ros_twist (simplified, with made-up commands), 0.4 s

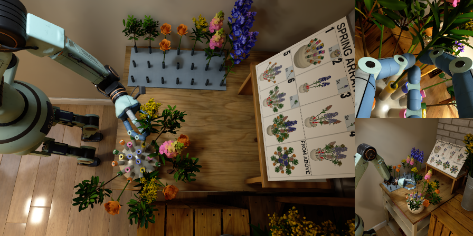R 512 -131 216, 60 -80 -2, -74 -57 36, 9, tips 0 -7 144, 12 8 147, -14 8 147. Base. Camera 589 -324 955, 4 32 -95, 100 1 4

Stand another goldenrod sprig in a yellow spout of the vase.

twist: {linear: {x: -0.003, y: -0.008, z: -0.022}, angular: {x: 0.00, y: 0.00, z: 0.00}}
gripper: {position: 0.000}
thumb: {thumb_x: 0.000, thumb_y: 0.000, thumb_z: 0.000}
index: {index_x: 0.000, index_y: 0.000, index_z: 0.000}
middle: {middle_x: 0.000, middle_y: 0.000, middle_z: 0.000}
cmd_vel: {linear: {x: 0.000, y: 0.000}, angular: {z: 0.000}}
